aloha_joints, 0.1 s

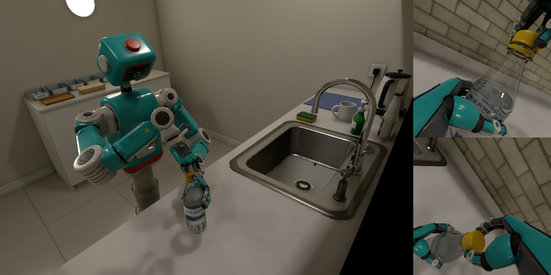R joints 85 27 -62 103 52 -101 63, 394 -52 215, -1 1 -100, 100 -1 -1, 26, tips 10 11 82, 16 47 83, 5 47 83, -6 28 37, -15 28 34. L joints 30 22 -52 103 -12 -25 132, 393 -51 117, 29 -95 -14, -96 -29 0, 56, tips 9 2 83, 14 -64 84, 2 -63 84, -8 -64 81, -19 -63 71. Torso joints 434. Camera 800 -386 617, -62 61 -49, 72 69 -6
[0.522, 0.392, -0.905, 1.790, -0.213, -0.436, 2.296, 0.88, 0.009, 0.002, 0.083, 0.014, -0.064, 0.084, 0.002, -0.063, 0.084, -0.008, -0.064, 0.081, -0.019, -0.063, 0.071, 1.483, 0.470, -1.075, 1.802, 0.912, -1.770, 1.103, 0.41, 0.010, 0.011, 0.082, 0.016, 0.047, 0.083, 0.005, 0.047, 0.083, -0.006, 0.028, 0.037, -0.015, 0.028, 0.034, 0.434]

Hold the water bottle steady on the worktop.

[0.529, 0.395, -0.908, 1.798, -0.207, -0.446, 2.296, 0.64, 0.014, -0.044, 0.073, 0.013, -0.038, 0.083, 0.003, -0.052, 0.083, -0.007, -0.056, 0.081, -0.018, -0.061, 0.072, 1.630, 0.389, -1.266, 1.721, 0.940, -1.925, 1.625, 0.16, 0.012, 0.027, 0.078, 0.015, 0.039, 0.081, 0.004, 0.040, 0.080, -0.006, 0.028, 0.037, -0.014, 0.027, 0.034, 0.433]
